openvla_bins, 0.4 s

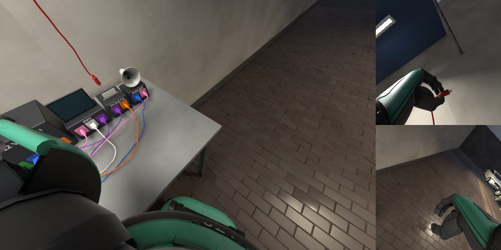R 482 -68 65, 4 59 81, 60 -66 45, 24, tips 15 27 124, 24 66 125, 6 66 125, -10 40 66, -21 39 59. L -260 -546 -124, -66 -48 58, 16 66 73, 7, tips 14 -34 125, 23 -56 125, 7 -55 125, -10 -43 56, -22 -42 51. Base. Head 21 46. Camera 451, -5 -59 -80

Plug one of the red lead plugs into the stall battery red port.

128 128 128 128 128 128 63 128 128 128 128 128 128 128 128 128 128 128 128 128 128 128 128 128 128 128 128 128 0 128 128 128 128 128 128 128 128 128 128 128 128 128 128 128 128 128 128 128 128
